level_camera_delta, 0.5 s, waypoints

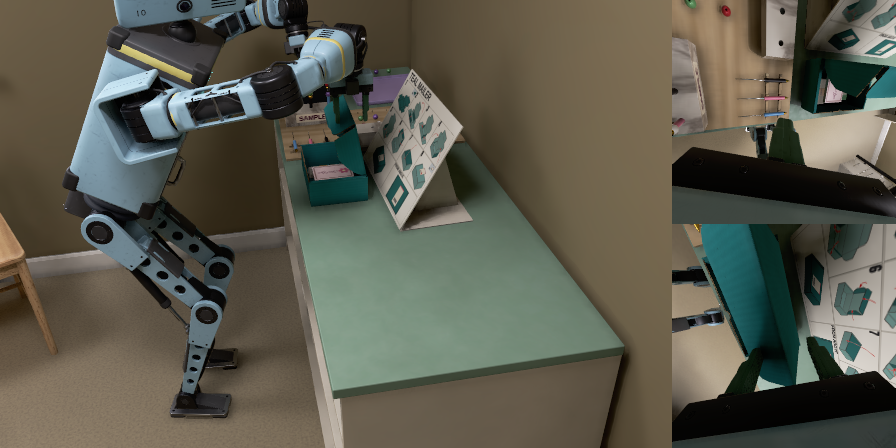R 8 702 1655, -1 100 0, 99 0 13, 62. L -124 702 1967, 13 92 -37, -4 -37 -93, 0. Base. Camera 918, -2 53 85, 100 5 0

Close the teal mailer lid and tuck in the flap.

R475526497497499523499 L500500500 B500500500
